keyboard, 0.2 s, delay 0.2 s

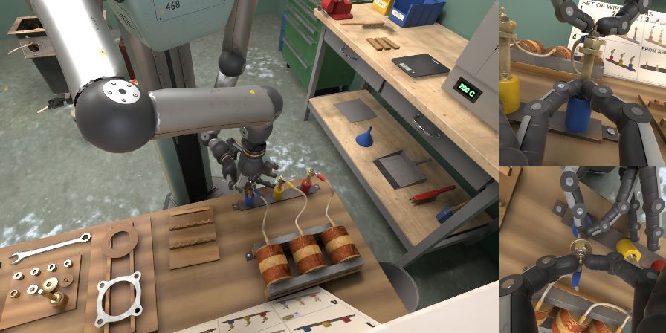R 21 644 470, -2 100 3, 63 -1 78, 4, tips 0 -13 129, 23 92 138, 0 9 130, -23 95 135. L 12 701 488, 42 -19 -89, -91 -10 -41, 0, tips 0 7 144, 23 -96 134, 0 -6 148, -23 -95 135. Base. Camera 762, 2 77 64, 100 -3 0

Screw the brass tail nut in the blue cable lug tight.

R> x4 thumb 0 -4 3 index 0 -1 1 middle 0 4 3 ring 0 -1 1
